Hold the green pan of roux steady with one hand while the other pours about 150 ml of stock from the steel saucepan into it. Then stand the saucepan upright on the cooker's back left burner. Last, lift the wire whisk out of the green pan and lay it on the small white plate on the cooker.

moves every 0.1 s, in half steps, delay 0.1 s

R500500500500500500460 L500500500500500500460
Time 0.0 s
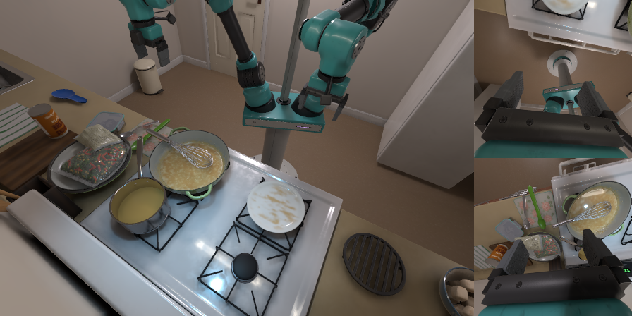C549 R427592436500600501585500447094 L560605383500600500415500553094

R503502490497500499460 L500500500500500500460
R507506478490498497460 L500500500500500500460
R511510464483498495460 L500500500500500500460
R514512450478498493464 L500500500500500500460
R524514424466500489500 L500500500500500500464
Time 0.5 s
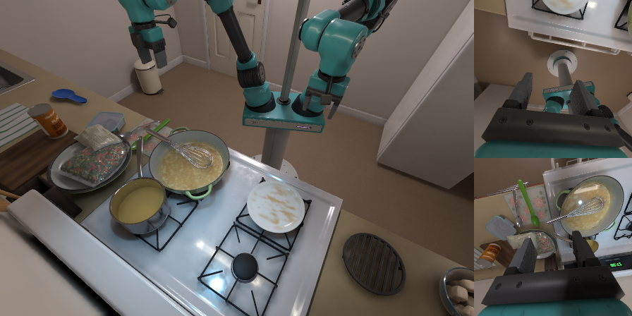C549 R429593430503600492586493449058 L560605383500600500415500553062

R533512395454502483500
R537506377444504480500 L500500500
R538500372441508478500
R534488380442514480500
R526482387444516480500
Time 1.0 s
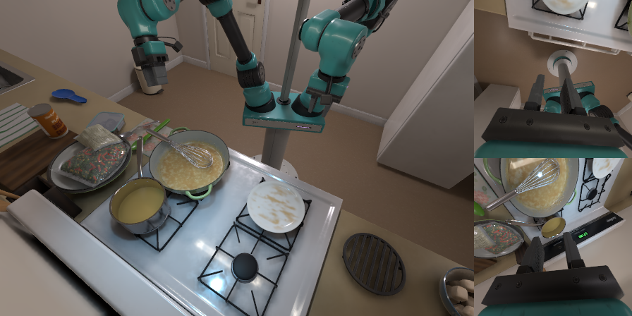C549 R438595400517584449579457456036 L560605383500600500415500553030

R519476391446522479500 L495502498
R510472397445528477500 L485504495499502503500
R502470404447532476500 L473506490496506506500
R490470417451536475500 L457508486493510509500
R480476426455540476500 L442510480491512510500
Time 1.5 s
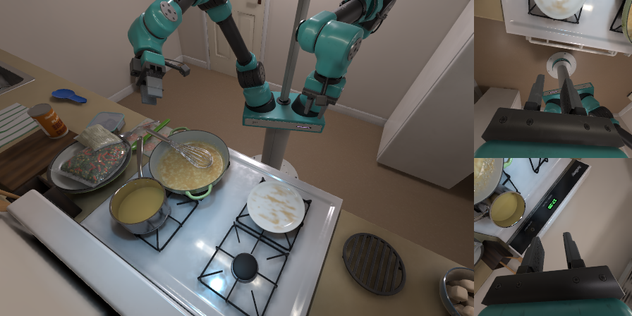C549 R441589372512546412557424469036 L556606381497600498417499555030

R470482439457544475500 L435512478489514512500
R463494449462548475500 L432514475489514512500
R455504463468550475500 L430514476488514513500
R455514476474550475500 L430514476488516513500
R457520487479548476500 L432512475488516513500
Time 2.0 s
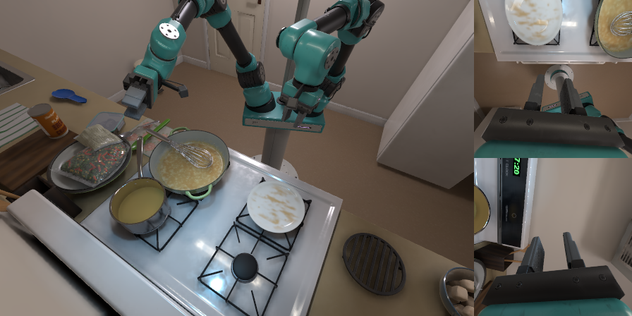C549 R431587358478514403527406480036 L538610375486598489425497566030

R456534496483548476500 L429514474489514512500
R457546505488550477500 L430512476490514514500
R462558511492552477500 L433512477488514515500
R467564520496550478500 L433512477488514513500
R474574528499550479500 L430514476489516512500
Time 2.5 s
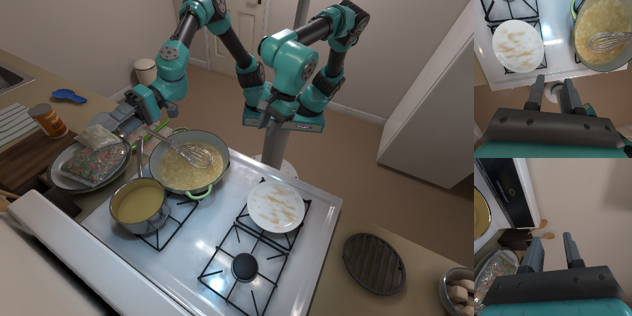C549 R420599358438512422497401487036 L519613368472594482435495576030

R479584535501550478500 L430514476489516512500
R487594541505550479500 L432512475488514513500
R494604549508550480500 L431512478488514515500
R503612550510548481500 L430512476488514515500
R507612550509544484500 L431512478489514512500
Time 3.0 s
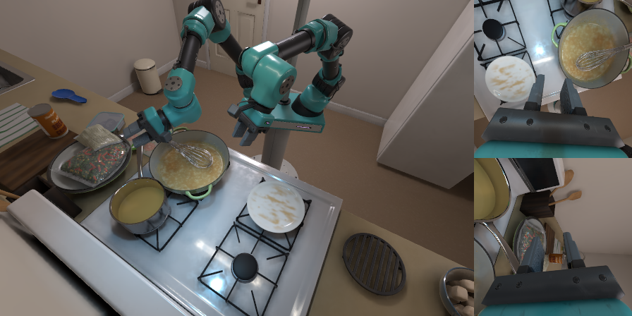C549 R416624370414528458473404491036 L500617361458588477447497585030

R509604543509534488500 L435510478489514512500
R507590532506522494500 L440510479489512512500
R504564518503510497500 L454508484493510509500
R503546509503504497500 L469506490496508506500
R503522503 L485502495
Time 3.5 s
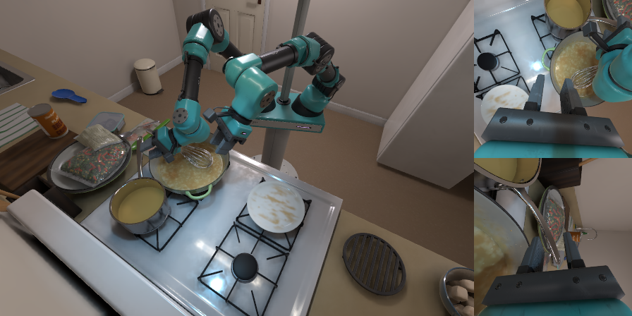C549 R418647379409537480464407492036 L484620357448582476458499591030

hold
R500502500 L498500501498500501500
L500500500
hold
hold
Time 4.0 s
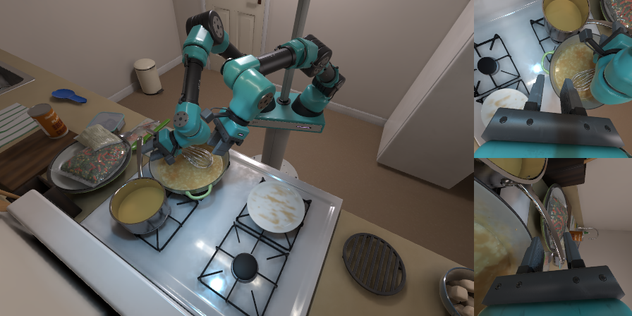C549 R418649379409538481463407492036 L483620356447581475459500591030

R496502499499500503500 L501506496501498502500
R486502496499500504500 L500516489
R475506494498500507500 L496534478498498505500
R464506494497500510500 L494552466496496508500
R461508492498500511500 L494568458495496510500
R465508491499500509500 L493578450493496511500
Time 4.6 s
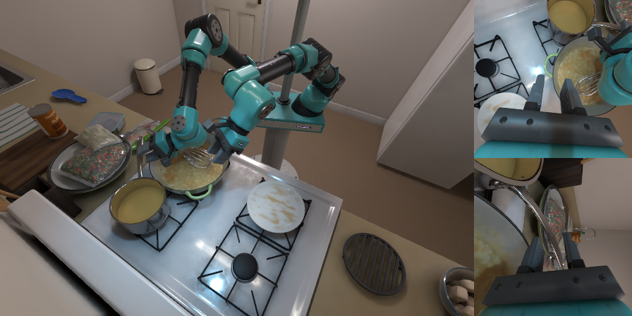C549 R413650378408533480468405493036 L482627352444579473457500590030

R475506494499500504500 L495574451493494511500
R478504497499500504464 L495570455495494510500
R487502498 L496554465496496508500
L496538476498498505500
L500516487
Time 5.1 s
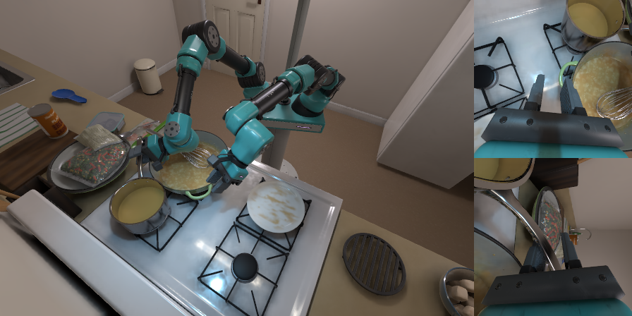C549 R406652377406528480473404494026 L481646339439572467453500588030

hold
hold
hold
hold
R499492498489502500500 L491506505
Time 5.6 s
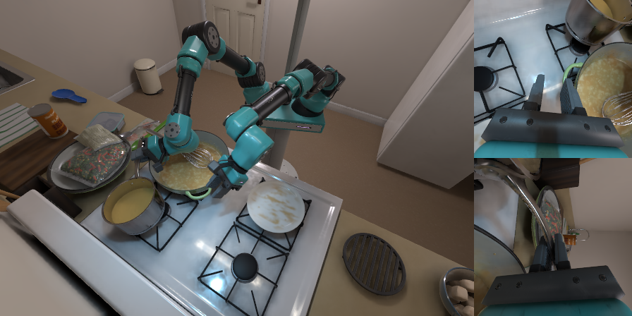C549 R406652377406527481474404490010 L481648338438571467453500588030

R499488498485502501500 L482514509
R499482498482502504500 L469524513
R501474497477502508500 L463528515
R501468496474502509500 L467530514
R501462497472502510500 L477528508
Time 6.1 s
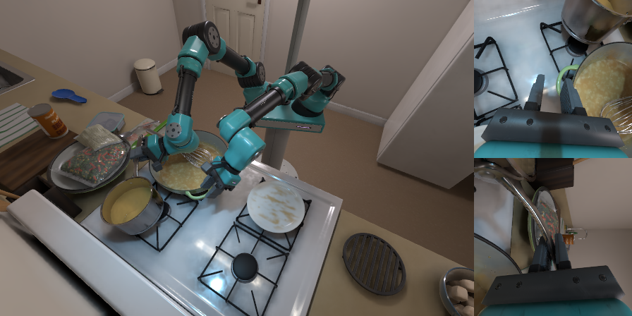C549 R406649376404522481478403494012 L475653340438571467453500588030

R502460499472502512500 L485528501
R502458499473500514500 L491526499
R500456500475500513500 L495526498
R498450505477500512500 L497520499498500501470
R498444507482500509500 L498512501
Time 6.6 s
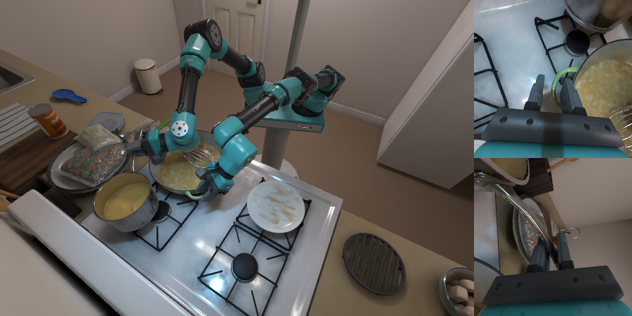C549 R406640376402508480490401507016 L471660341438571467453500588030

R500442511485500505500 L497502503
R499444509480500505500 L502502499
R498450507478500504500 L503502497
R498462505479500501500 L504502499500500500500
R498476505
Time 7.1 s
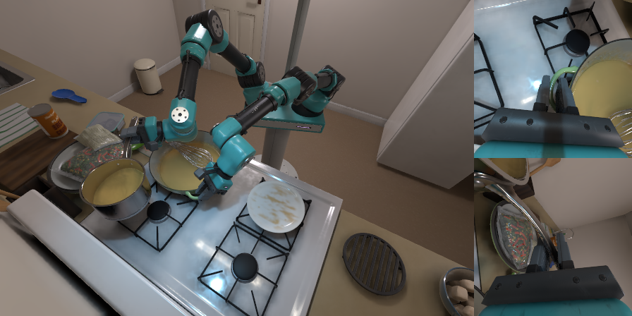C549 R406626378402501479497401513016 L470662342438571465451500587014

R499486503 L504502499
R500494500485500501500
hold
R500494500485500499500
R500494500
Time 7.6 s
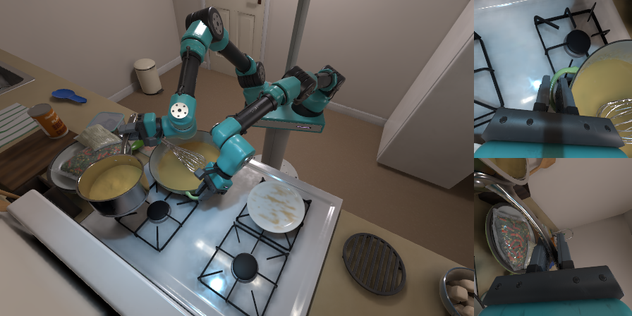C549 R406624379402500479497401514016 L470662342439571465450500587014

R501494504
R506492511
R511488524487500500500
R513486536490500501500
R517482549494502502500
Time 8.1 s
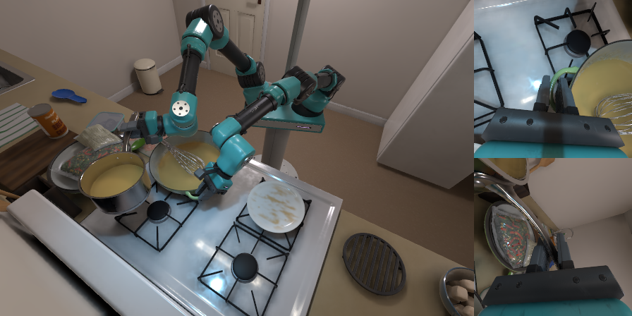C549 R407623382402500479497401514016 L470662342439571465450500587014

R524478562496502501500
R528472573496502501500
R530470579496502501500
R531472576497502503500
R532472578499502503500
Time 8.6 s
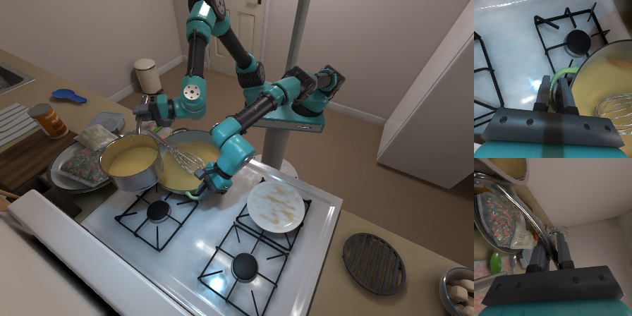C549 R414618399402500478499400504016 L470662342439571465450500587014

R532470578499502503500
R532466578499502504500
R533466575503502503500
R532466572508502504500
R529466564513502506500
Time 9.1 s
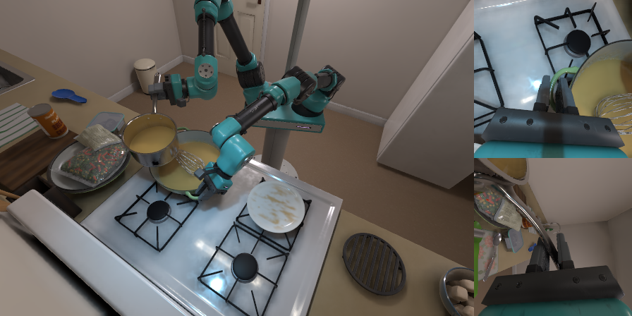C549 R423611420403500478502400490016 L470662342439571465450500587014

R527466558515502507500
R526466548515502507500
R525468540515502507500
R522468532517502507500
R519468523517502507500
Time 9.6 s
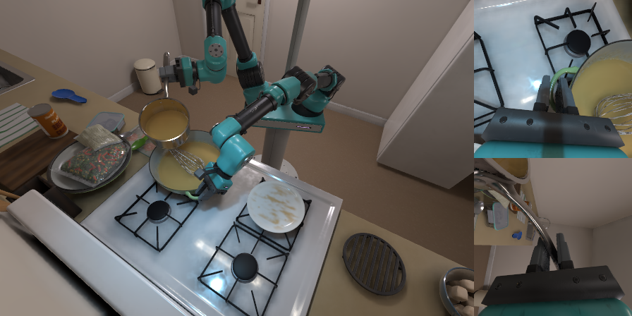C549 R431603436402500478508408463015 L470662342439571465450500587014

R514468510515502507500
R510466499513500508500
R507468489510500505500
R507470483508502504500
R504474482503502503500
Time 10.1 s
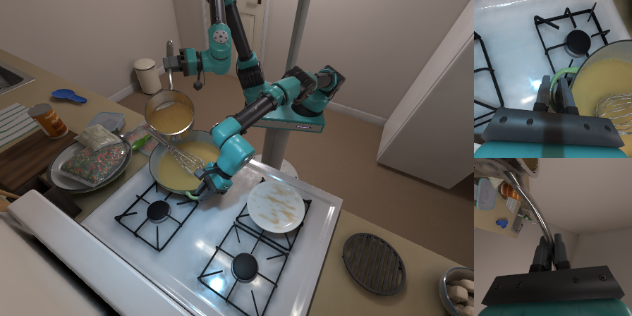C549 R434596437402500478512418444010 L470662342439571465450500587014

R504480486499500503500
R503486490495500504500
R501488491497500503500
R501488491496498501500
R502486493496498501500
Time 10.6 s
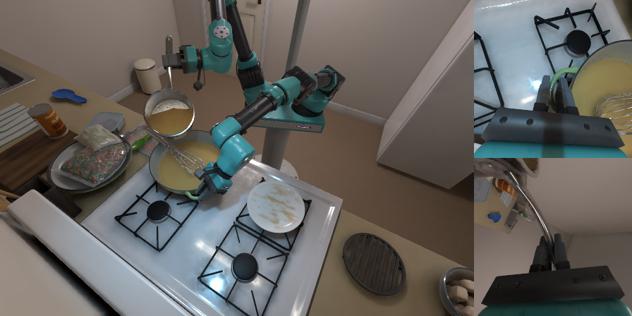C549 R435592433402499479514425436009 L470662342439571465450500587014

R502486493494500502500
R502488493496500501500
R504488492496500501500
R502488493496500501500
R501488491494500502500
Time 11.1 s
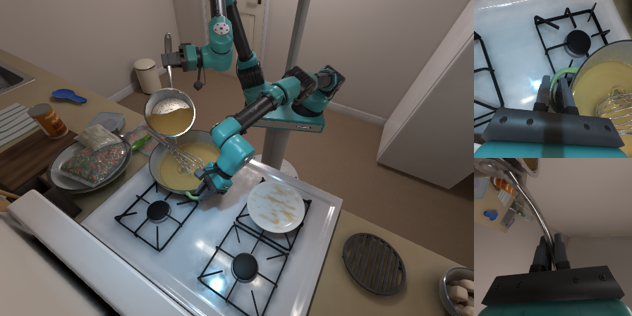C549 R435590432402500479515428432009 L470662342439571465450500587014

R501488491496500501500
R503490490496500501500
R504490492496500501500
R502490493496500501500
R501490491499500503500
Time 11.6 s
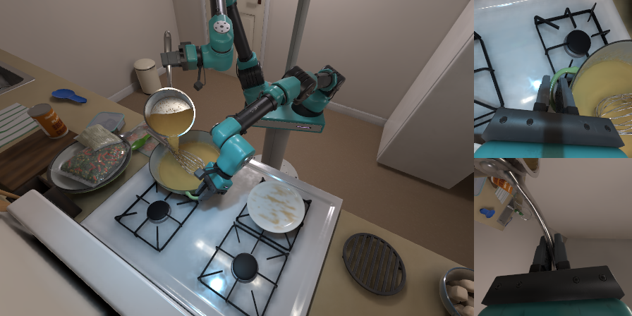C549 R436588429402500479516432429009 L470662342439571465450500587014

R501490491
R502490493494500502500
R501492497494500500500
hold
R500494500494500500500
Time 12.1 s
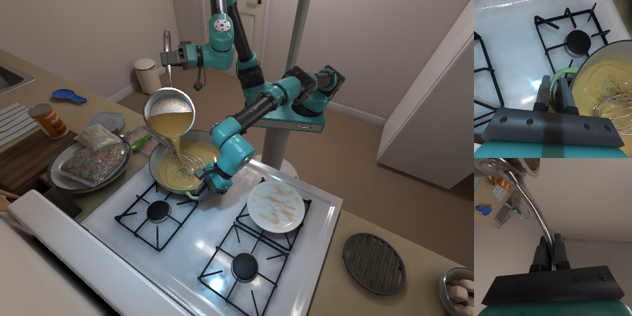C549 R436587427402500479516434426009 L470662342439571465450500587014

hold
hold
R501494497494500502500
hold
R501494496496500501500
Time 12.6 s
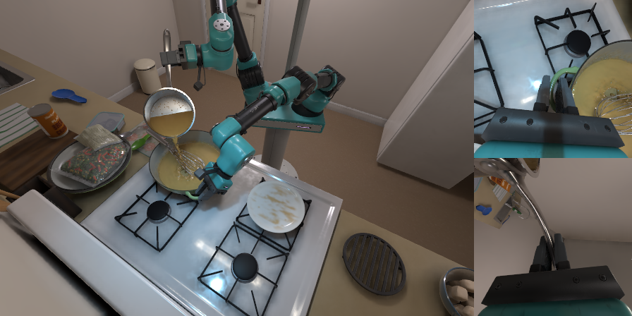C549 R436587427402500479516435425009 L470662342439571465450500587014

R502492495
R502492495496500501500
R502492495496500501500
R500492494496500501500
R501492496
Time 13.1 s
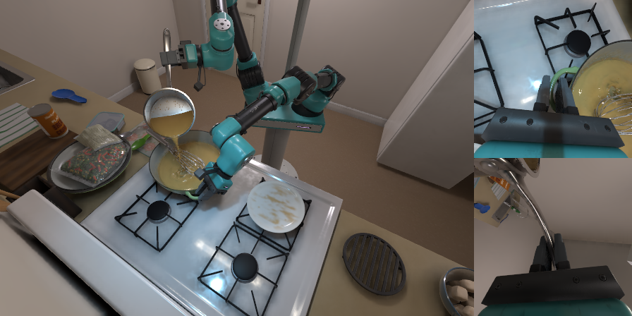C549 R437586426402500479517438424009 L470662342439571465450500587014

hold
hold
hold
R500496500496500501500
hold
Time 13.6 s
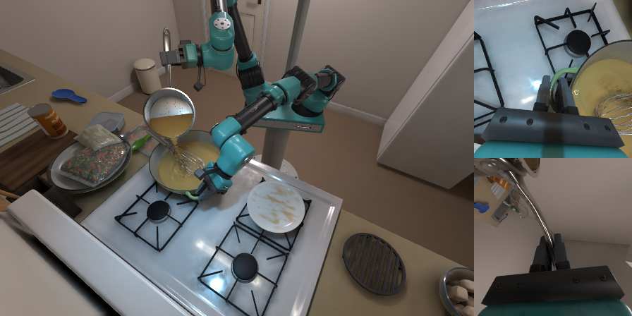C549 R437586425402500479517438424009 L470662342439571465450500587014

hold
hold
R501498502489500500500
R500502506485500499500
R497508516480500498500
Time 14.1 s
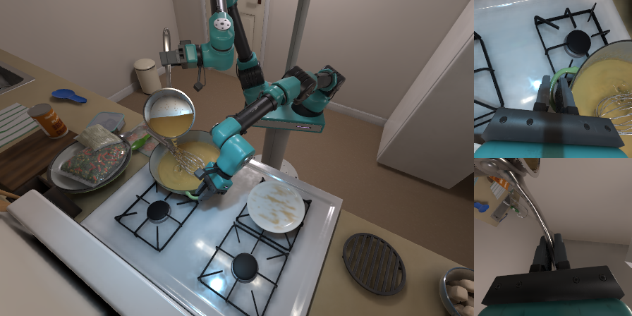C549 R437586425402500479517437424009 L470662342439571465450500587014

R495516523475500496500 L504502499500506500516
R495522527470500494500 L506502498
R493530528465500491500 L505502496
R491534529461502492500 L501498497
R492538524459502493500 L501498497
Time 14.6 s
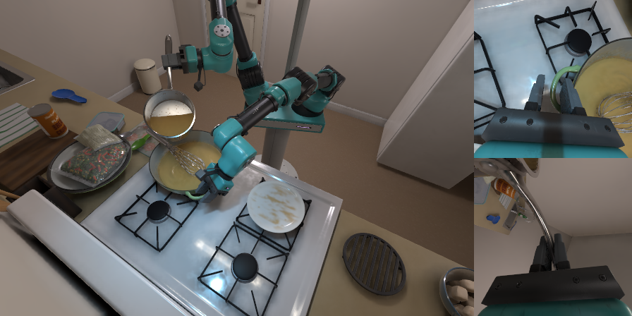C549 R435592431402500478514422439009 L470662341438571466452500588030

R495536517459500491500 L504486501500500500500
R499532504458498489500 L508470504
R506532487456498490500 L513446506
R512532468457496492500 L524436508
R525526440466494493500 L549446508
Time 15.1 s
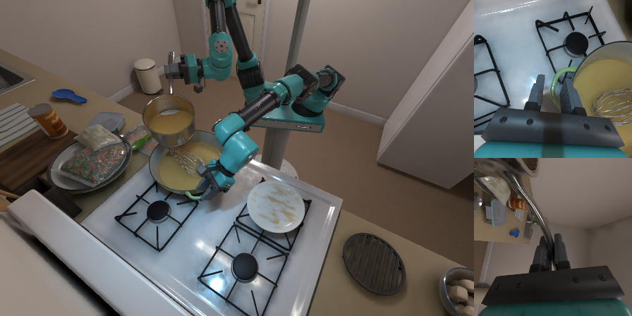C549 R435603434402500478508406467009 L472656342438571466452500588030

R538520416475492494500 L577466507
R545516406482490496500 L596486506
R544514404484490497500 L603494510
R544512402484490497500 L608500506
R546512401484490497500 L608500506
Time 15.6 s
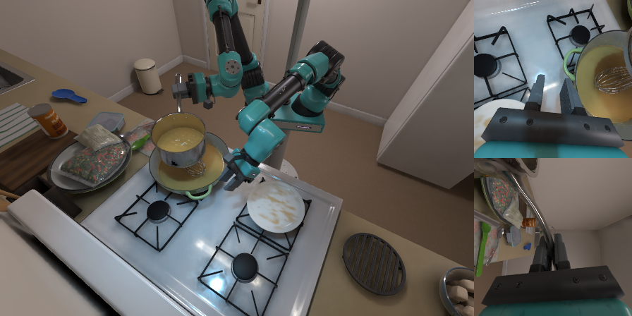C549 R444610412404500472506402481010 L493647344438570466452500588030

R546512403484488497500 L606500507
R546512403484488497500 L608498506
R546512403484490497500 L609494508503500497500
R546512401483490495500 L609490508505498496500
R546512401485490495500 L606484507504496494500
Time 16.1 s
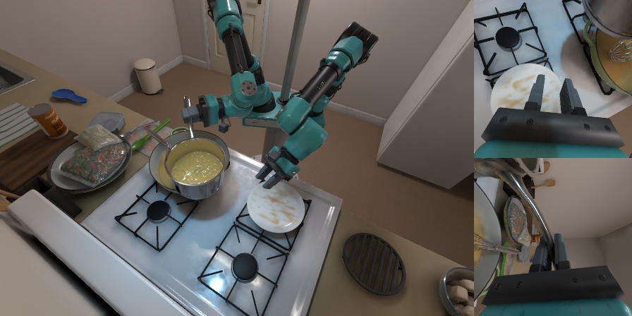C549 R456615385407499464506401486010 L522647346438571466452500588030

R548512402485490495500 L609478508506494492500
R546512403483488495500 L603472510509492488500
R544510404483488495500 L603468508512492485500
R544512404485490495500 L601464509511492483500
R545518406485490495500 L603462508511490483500
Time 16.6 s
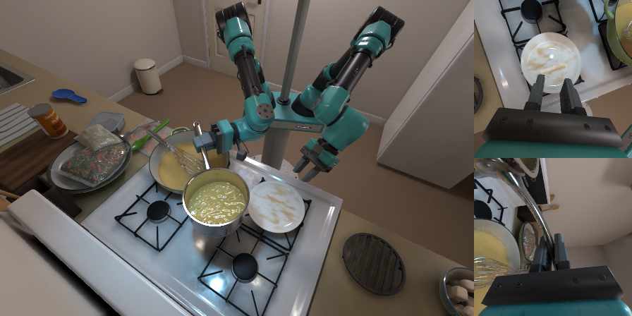C549 R468620358410500457505400491010 L552640348447578468447499585030

R542530415485490495500 L603458508513488483500
R538544427485492495500 L601458509513488483500
R526550448 L599458510513490483500
R518554466488496496500 L603458510513490483500
R512550479 L601458511511490483500
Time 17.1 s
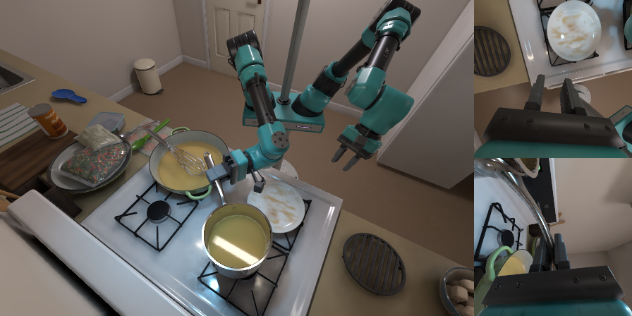C549 R479633337413499452504400495010 L582628351464589474438498578030

R509546484487500494500 L603458508511490483500
R506538487 L598460508513490483500
R504528492 L587464507512490485500
R503520497490498497500 L564472507509492488500
R501520497494498500500 L544482504506496492500
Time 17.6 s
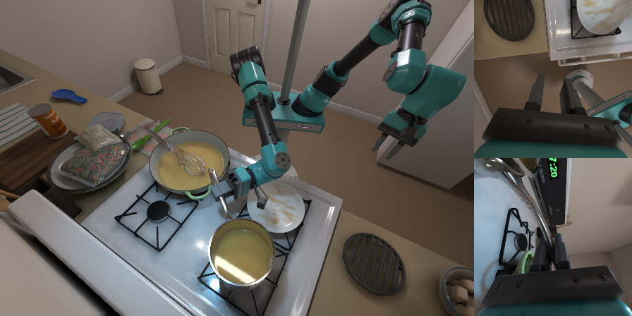C549 R481644333413500451503400496010 L606618354478595480432499573030

R500516500496500499500 L517492500
R500514500496502499500 L504498499
R500508500495500498500 L500498500
R500510500504500501531
hold
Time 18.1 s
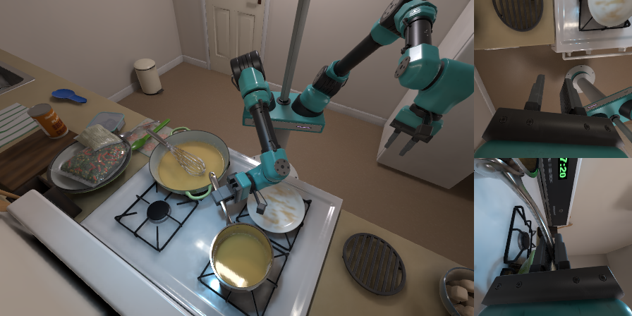C549 R481649333413500451506401490010 L612616354481597482430500572030

hold
hold
hold
hold
L500500500500498500500
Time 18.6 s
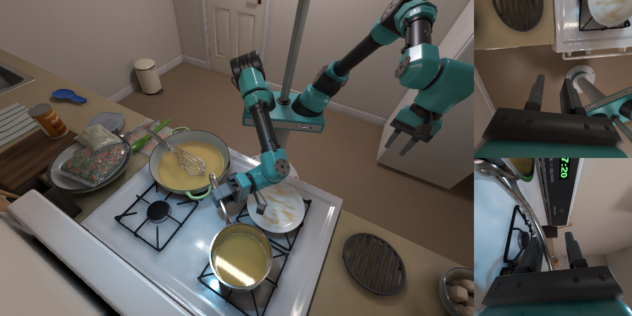C549 R481649333413500451506401489041 L612616354481597482430500572030

hold
hold
hold
hold
hold
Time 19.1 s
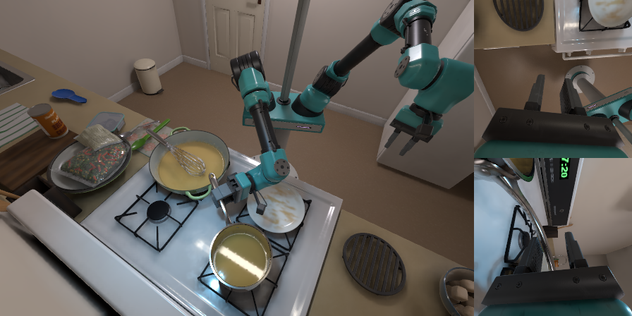C549 R481650333413500451506401489041 L612616354482597482430500571030

hold
hold
R508500506
R521498512
R539496520
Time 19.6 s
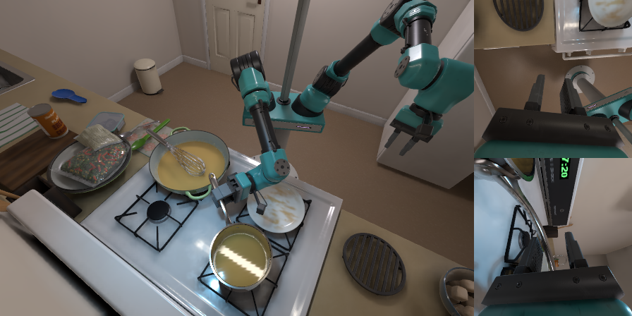C549 R482650334413500451506401489041 L612616354482597482430500571030

R551496531
R556488539501500497500
R547476543504498494500
R516454545511498490500
R479438543516498484500
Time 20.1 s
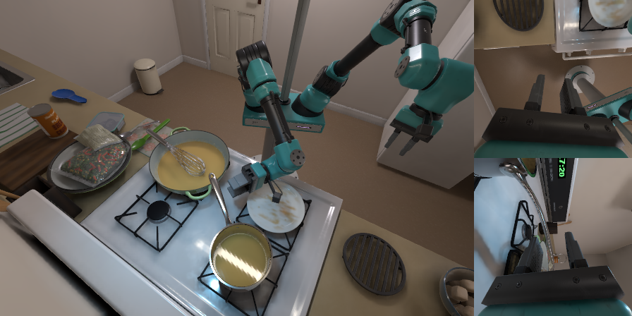C549 R495647342413502450504401488041 L612616354482597482430500571030

R457430545520498478500
R445436547522498477509
R435450551523496475500
R434468553525496474500
R431482556525496474500
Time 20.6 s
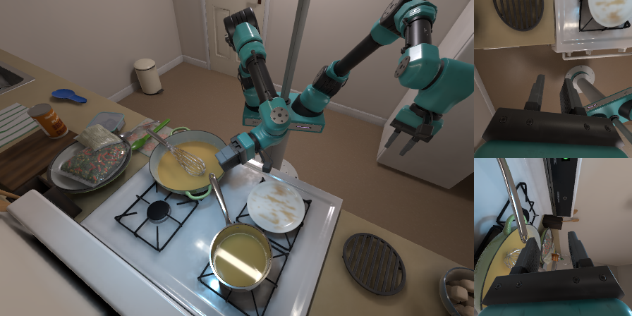C549 R484631355417528451487406470050 L612616354481597482430500571030

R431498556525496474500
R428504560525496474500
R430504559525496474500
R431504558525496474500
R431504558525496474500
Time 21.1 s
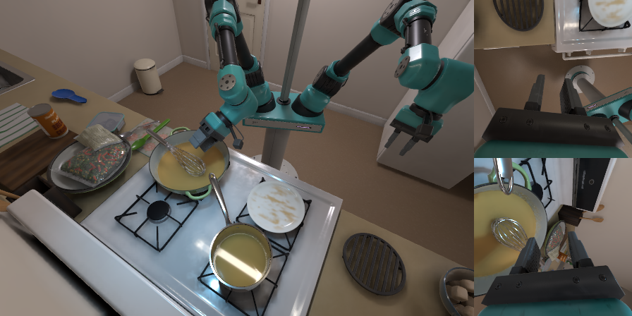C549 R465629371429557458467421448050 L612616354481597482430500571030

R431506558525496474500
R430506561524496472500
R430508561525496474500
R427510564525496474500
R425518565523496475500
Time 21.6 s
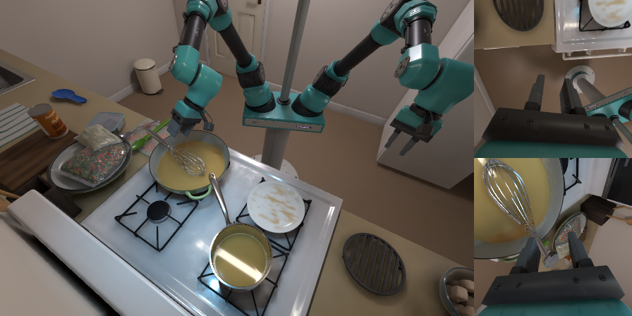C549 R444631389450582474452448429050 L612616354481597482430500571030

R422522568520496478500
R423532565519496481500
R427536564517498483500
R436534554514498486500
R446530547511498490500
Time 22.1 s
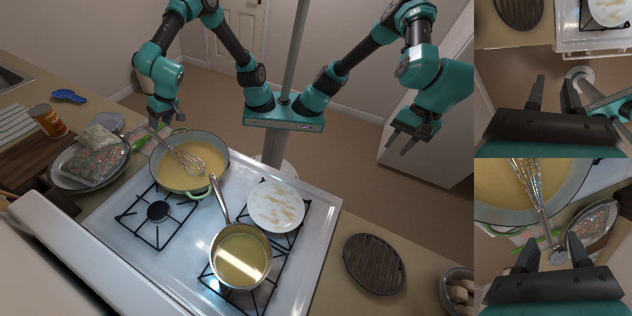C549 R426638405466593487447470421050 L612616354481597482430500571030

R463522532506498494500
R479512518503500497500
R490506508
R496502501502500499500
hold
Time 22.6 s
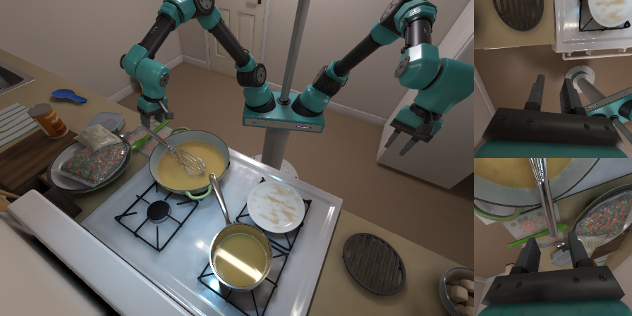C549 R417643413472596492446477419050 L612616354482597482430500571030

R500500500
hold
R498508501
R495516498
R490530497
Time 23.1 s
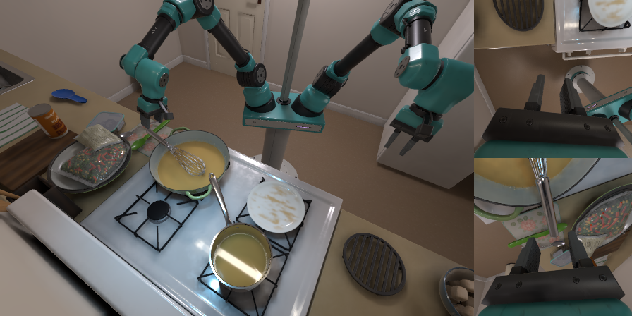C549 R416644413472596493446478419050 L612616354482597482430500571030

R488538496
R488540496
R490536495
R490534497
R490532497
